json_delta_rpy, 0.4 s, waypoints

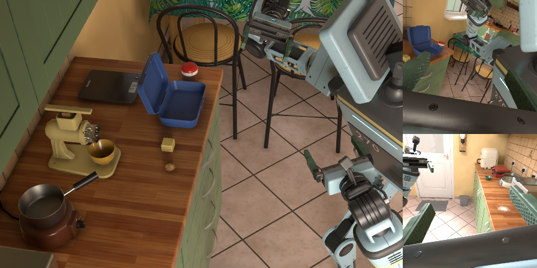R 332 -282 459, 73 68 -7, 67 -69 28, 110. L 406 70 408, -35 -93 -7, -93 34 11, 110. Camera 1207 772 1484, -38 -61 -70, -82 56 -4

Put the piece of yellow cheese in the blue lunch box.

{"right": {"position": {"x": 5.5, "y": -8.5, "z": -10.0}, "grip": 0.82}}
